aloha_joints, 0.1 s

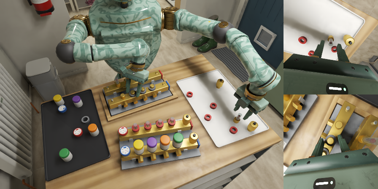R joints 117 5 -95 104 -138 123 89, 472 -1 74, 34 -23 -91, -56 -83 0, 46. L joints 118 40 -113 42 142 -108 -32, 645 452 73, 0 0 -100, 92 40 0, 41. Torso joints 216. Base. Camera 1056 15 767, -63 3 -78, 10 99 -4
[2.067, 0.700, -1.977, 0.733, 2.487, -1.890, -0.567, 0.37, 2.049, 0.090, -1.662, 1.817, -2.416, 2.148, 1.552, 0.42, 0.216, 0.000, 0.000, 0.000]

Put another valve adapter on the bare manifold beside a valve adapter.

[2.024, 0.716, -1.984, 0.766, 2.448, -1.811, -0.490, 0.37, 2.049, 0.090, -1.662, 1.817, -2.416, 2.148, 1.552, 0.44, 0.216, 0.000, 0.000, 0.000]
